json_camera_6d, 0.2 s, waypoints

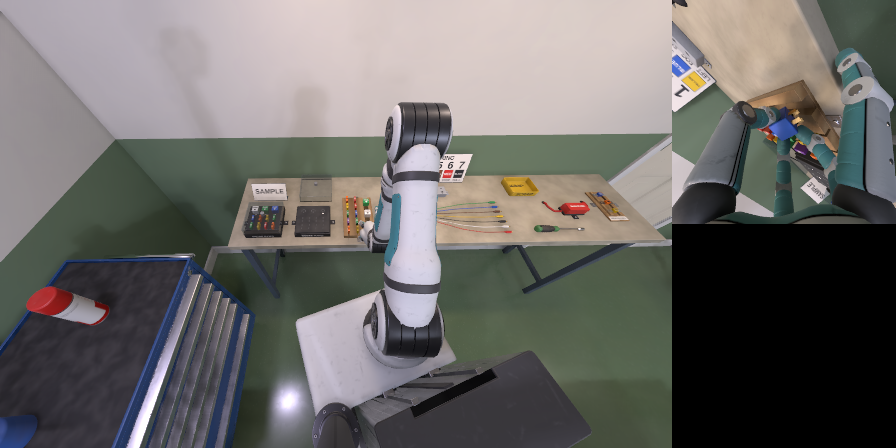R 150 19 990, 2 -17 99, -100 2 2, 28, tips 0 -21 147, 89 -29 145, 13 19 147, -14 18 147, -89 -29 145. Base. Camera 1723, 0 -58 -81
{"arm": {"position": [0.150, 0.019, 0.990], "rotation": [0.018, 0.986, 0.169, -1.000, 0.015, 0.019], "gripper": 0.028, "thumb": [0.000, -0.021, 0.147], "index": [0.089, -0.029, 0.145], "middle": [0.013, 0.019, 0.147], "ring": [-0.014, 0.018, 0.147], "little": [-0.089, -0.029, 0.145]}, "base": [0.000, 0.000, 0.000]}

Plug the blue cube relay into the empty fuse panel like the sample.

{"arm": {"position": [0.150, 0.020, 0.992], "rotation": [0.019, 0.977, 0.211, -1.000, 0.015, 0.020], "gripper": 0.013, "thumb": [0.000, -0.010, 0.142], "index": [0.090, -0.029, 0.145], "middle": [0.011, 0.012, 0.144], "ring": [-0.012, 0.011, 0.144], "little": [-0.090, -0.029, 0.145]}, "base": [0.000, 0.000, 0.000]}
